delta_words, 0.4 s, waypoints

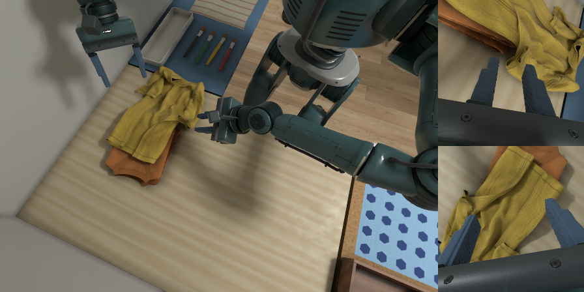R -224 438 362, 9 90 -43, -91 -9 -40, 78. L -43 555 297, -72 64 27, 16 -23 96, 29. Base. Camera 684, 1 93 38, 100 -1 0

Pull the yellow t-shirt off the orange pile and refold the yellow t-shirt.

R right 7 up 5 near 16 tipnear 4 ccw 16 tipleft 2 open 5 L left 23 down 6 near 39 tipaway 18 ccw 16 tipright 5 B500500500
